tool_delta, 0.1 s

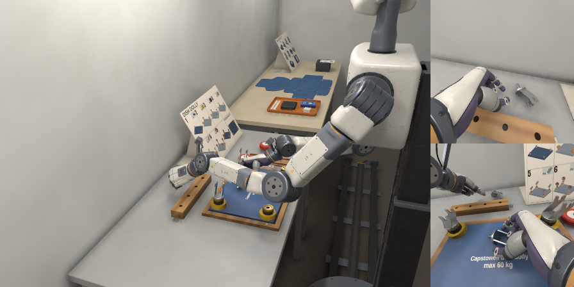R 82 801 1279, -44 71 -54, -77 0 63, 29, tips 15 16 125, 15 77 125, 6 44 74, -10 40 66, -22 39 60. L -176 786 1278, -9 80 60, 99 0 15, 7, tips 15 -31 125, 16 -62 125, 6 -44 74, -10 -40 66, -21 -39 59. Base. Camera 847, -2 44 90, 100 4 0

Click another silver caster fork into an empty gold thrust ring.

R500500500500500500490t500512500i499488500m500500500r500500499l500500500 L500500500500500500501t500500500i500500500m500500500r500500500l500500500
